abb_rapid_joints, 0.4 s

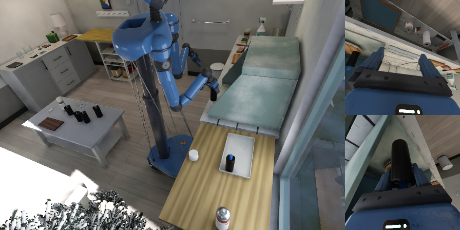R joints -27 1 132 10 -109 -12, 409 -4 1095, 28 33 -90, -71 71 4, 53. L joints 76 1 120 35 -108 -61, 288 541 1050, 57 0 -82, 0 100 0, 94. Torso joints 801. Base. Camera 318 -1286 1993, -16 73 -66, 99 11 -12
T_ROB_R: MoveAbsJ [-27.3,1.2,132.4,10.0,-109.4,-11.8], vmax, fine, tool0;
T_ROB_R: g_MoveTo 53.4;
T_ROB_L: MoveAbsJ [75.9,1.1,119.7,35.3,-107.8,-60.9], vmax, fine, tool0;
T_ROB_L: g_MoveTo 94.0;
Set_torso [801.4];
Set_base [0.0,0.0,0.0];

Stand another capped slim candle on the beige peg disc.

T_ROB_R: MoveAbsJ [-27.6,13.3,113.2,7.4,-101.4,-10.2], vmax, fine, tool0;
T_ROB_R: g_MoveTo 44.8;
T_ROB_L: MoveAbsJ [75.9,1.2,119.7,35.3,-107.8,-60.9], vmax, fine, tool0;
Set_base [-0.1,0.1,0.0];
